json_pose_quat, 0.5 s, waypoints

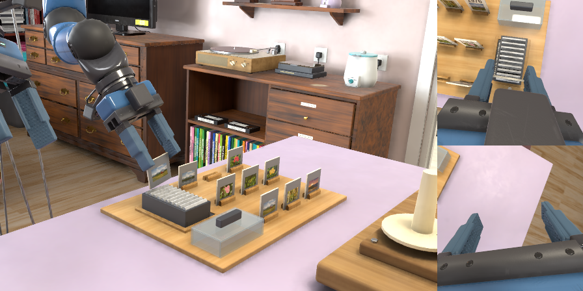R 586 -229 207, 59 2 -81, 44 -85 30, 94. L 554 40 109, 61 9 -79, -8 -98 -18, 49. Camera 1096 -548 378, -56 78 -30, 81 59 4
{"right": {"position": [0.586, -0.229, 0.207], "rotation": [0.078, 0.914, 0.264, 0.299], "gripper": 0.094}, "left": {"position": [0.554, 0.040, 0.109], "rotation": [0.071, -0.944, 0.064, -0.316], "gripper": 0.049}}

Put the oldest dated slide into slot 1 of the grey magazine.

{"right": {"position": [0.585, -0.229, 0.207]}, "left": {"position": [0.554, 0.040, 0.099], "rotation": [0.069, -0.945, 0.065, -0.312], "gripper": 0.045}}
